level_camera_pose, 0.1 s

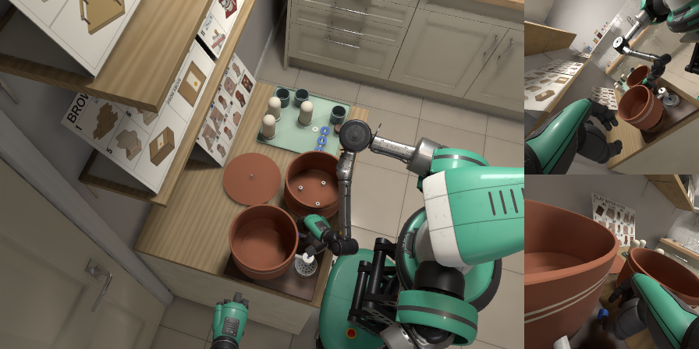R 125 1474 492, -37 93 3, -31 -15 94, 15, tips 15 25 124, 15 68 126, 6 44 74, -10 40 66, -22 39 60. L -69 1168 180, -10 95 29, -25 26 -93, 24, tips 15 -27 124, 24 -66 126, 7 -66 125, -10 -41 66, -22 -39 60. Base. Camera 1556, 0 90 43, 100 0 0
R531868373463593503469485594015t500500500i500500500m500500500r500500500l500500500 L483792295490595529475526407024t500500500i500500500m500500500r500500500l500500500 B500500500

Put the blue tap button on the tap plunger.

R531870374463593503469485594015l501500500 Lm500499500r500500499
